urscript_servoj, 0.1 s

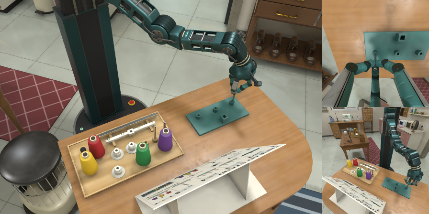R joints -27 52 52 16 -67 156, 617 309 105, 0 0 -100, -65 -76 0, 3, tips 0 -10 152, 8 5 152, -9 5 152. Torso joints 673. Camera 1064 -415 950, -50 38 -77, 59 81 1
servoj([-0.4773, 0.9123, 0.9041, 0.2706, -1.1722, 2.7295])
rq_move(249)
set_thumb([0.000, -0.010, 0.152])
set_index([0.008, 0.005, 0.152])
set_middle([-0.009, 0.005, 0.152])
set_torso([0.673])

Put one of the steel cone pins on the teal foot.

rq_move(255)
set_thumb([0.000, -0.004, 0.149])
set_index([0.001, -0.001, 0.148])
set_middle([-0.001, -0.001, 0.148])
